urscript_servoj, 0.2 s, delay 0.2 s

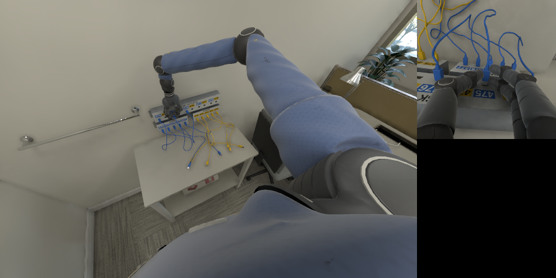R joints 93 26 -109 78 -70 4 49, 910 -161 249, 5 2 -100, -7 100 2, 9, tips 0 -17 176, 15 15 178, -15 14 178. Torso joints 894. Base. Head -27 51. Camera 127 -40 924, 56 -28 -78, -45 -89 0
servoj([1.6176, 0.4566, -1.9042, 1.3600, -1.2241, 0.0682, 0.8504])
rq_move(239)
set_thumb([0.000, -0.017, 0.176])
set_index([0.015, 0.015, 0.178])
set_middle([-0.015, 0.014, 0.178])
set_torso([0.894])
set_base([0.000, 0.000, 0.0000])
set_head([-0.4697, 0.8895])

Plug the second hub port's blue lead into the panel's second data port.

servoj([1.6207, 0.4476, -1.9148, 1.3321, -1.2147, 0.0816, 0.7709])
rq_move(255)
set_thumb([0.000, -0.005, 0.171])
set_index([0.015, 0.004, 0.174])
set_middle([-0.015, 0.004, 0.174])
set_base([0.000, 0.000, 0.0002])
